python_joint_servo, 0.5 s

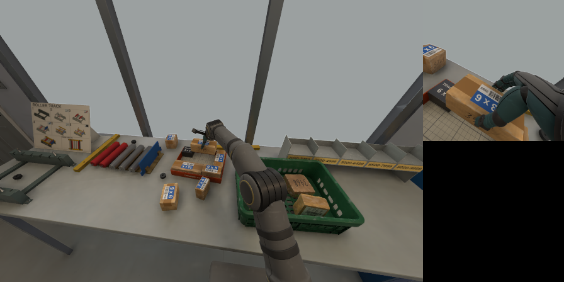R joints -20 42 9 57 -13 40 44, 639 284 964, 4 36 -93, 100 -10 0, 57, tips 13 4 105, 18 73 105, 3 74 106. Torso joints 456. Base. Camera 27 170 1443, 80 10 -60, 12 -99 0
arm.servo_j([-0.351, 0.737, 0.151, 0.992, -0.235, 0.693, 0.771])
arm.gripper.move(0.057)
arm.move_thumb(0.013, 0.004, 0.105)
arm.move_index(0.018, 0.073, 0.105)
arm.move_middle(0.003, 0.074, 0.106)
torso.move(0.456)
base.move(0.000, 0.000, 0.000)

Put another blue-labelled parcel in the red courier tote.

arm.servo_j([-0.333, 0.763, 0.178, 1.054, -0.300, 0.615, 0.815])
arm.gripper.move(0.042)
arm.move_thumb(0.014, 0.016, 0.105)
arm.move_index(0.018, 0.066, 0.105)
arm.move_middle(0.003, 0.070, 0.105)
